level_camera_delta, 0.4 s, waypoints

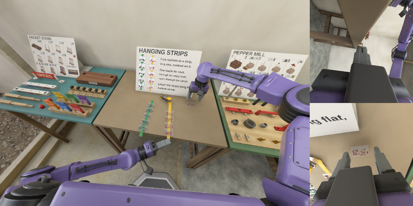R 256 499 459, 0 100 0, 99 0 -12, 62. L 67 544 191, 92 0 38, 0 -100 1, 2. Base. Camera 1306, 0 76 64, 100 0 0

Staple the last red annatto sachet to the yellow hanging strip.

R495520492500504500497 L500499500501500501498 B500500500
